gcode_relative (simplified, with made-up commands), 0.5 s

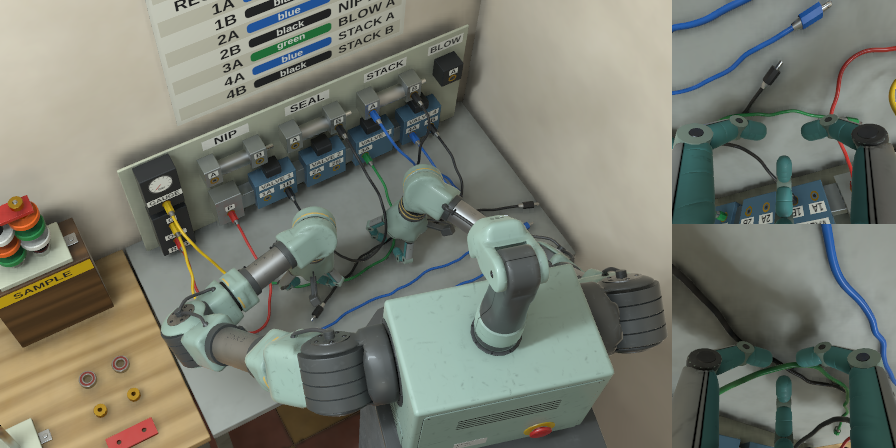R 509 -4 18, 8 20 -98, -59 80 12, 29, tips 0 -23 132, 20 11 132, -20 11 133. L 439 194 85, 17 5 -98, -40 92 -2, 42, tips 0 29 132, 25 -14 133, -25 -14 132. Base. Camera -428 312 1761, 50 -10 -86, -21 -98 -1

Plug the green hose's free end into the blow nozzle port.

T1 G91 G1 X-0.1 Y0.0 Z-0.8 A0.0 B0.0 C0.0 S17.9
T1 M100 (thumb) 0.0 6.9 -0.1
T1 M100 (index) -5.3 -2.8 -0.1
T1 M100 (middle) 6.6 -3.7 -0.1
T2 G91 G1 X0.0 Y0.0 Z0.0 A0.0 B0.0 C0.0 S42.1
